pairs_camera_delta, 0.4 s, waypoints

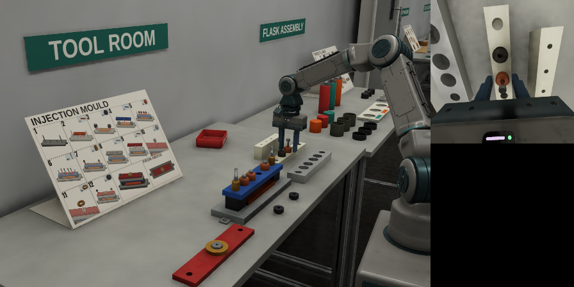R 258 14 1612, -1 95 31, -85 -17 50, 40. Base. Camera 566, 0 -95 -32

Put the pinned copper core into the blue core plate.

position x=+0 y=+0 z=+0 rotation rx=+0.1 ry=+0.5 rz=+0.2 grip=-19 | base forward=+0 left=+0 turn_left=+0.0
